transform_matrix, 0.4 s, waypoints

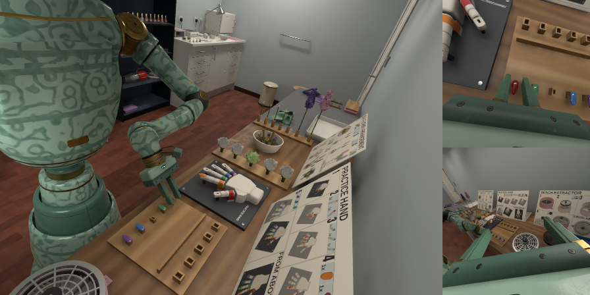R 370 -356 361, 69 70 -20, 72 -70 5, 110. L 439 127 35, 59 10 -80, 15 -99 -1, 24. Base. Camera 802 -255 572, -44 73 -53, 78 60 18
right matrix: 0.102 0.716 0.690 0.370 0.175 -0.696 0.696 -0.356 0.979 0.050 -0.196 0.361; gripper: 0.110
left matrix: 0.797 0.148 0.586 0.439 0.113 -0.989 0.095 0.127 0.594 -0.010 -0.805 0.035; gripper: 0.024
base: 0.000 0.000 0.000

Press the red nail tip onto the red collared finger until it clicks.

right matrix: 0.102 0.716 0.690 0.370 0.175 -0.696 0.697 -0.356 0.979 0.050 -0.196 0.361
left matrix: 0.797 0.148 0.586 0.439 0.113 -0.989 0.095 0.127 0.594 -0.010 -0.805 0.036; gripper: 0.000
